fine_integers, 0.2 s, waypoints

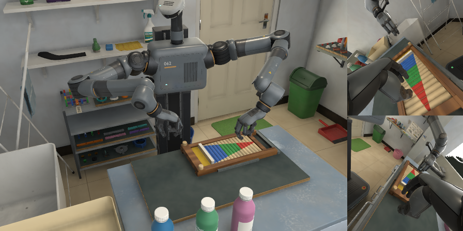R 444 -135 1032, 1 1 -100, -8 100 1, 29, tips 17 24 123, 26 70 125, 6 70 125, -13 40 66. L 475 201 986, 1 -1 -100, -13 99 -1, 29, tips 17 -24 123, 26 -70 125, 6 -69 125, -13 -40 67. Base. Camera 1466 -337 1748, -84 18 -52, 23 97 -2
44362,-13474,103178,-1232,31311,129,2937,1664,2396,12347,2559,6971,12462,560,6996,12471,-1310,3999,6588,47522,20132,98561,-2084,31292,-210,2902,1669,-2403,12343,2558,-6970,12489,560,-6941,12466,-1309,-4002,6653,0,0,0

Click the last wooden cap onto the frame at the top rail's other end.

46201,-17954,103064,-1917,31310,3,2966,1671,2377,12349,2609,7041,12461,560,7003,12468,-1333,4030,6561,47537,20179,98545,-2084,31294,-206,2908,1682,-2484,12369,2530,-6967,12490,560,-6995,12471,-1324,-4001,6665,1,0,3
